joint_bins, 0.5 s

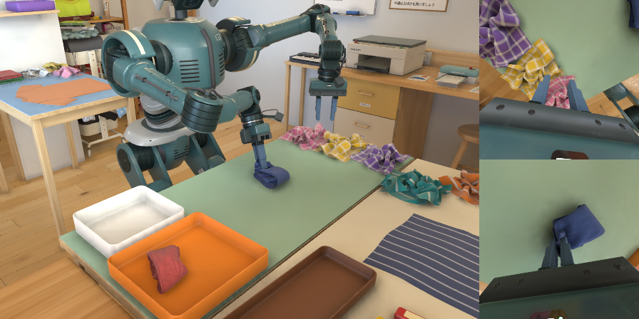R joints 78 2 -104 114 -125 99 45, 331 31 29, 41 -13 -90, 85 -32 43, 7. L joints 120 62 -123 119 99 -78 2, 388 273 136, 0 0 -100, -77 -64 0, 35. Torso joints 298. Base. Camera 1040 -816 565, -62 66 -42, 73 69 -1

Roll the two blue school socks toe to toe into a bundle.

123 135 139 128 144 119 120 15 128 128 128 128 128 128 128 80 128 128 128 128
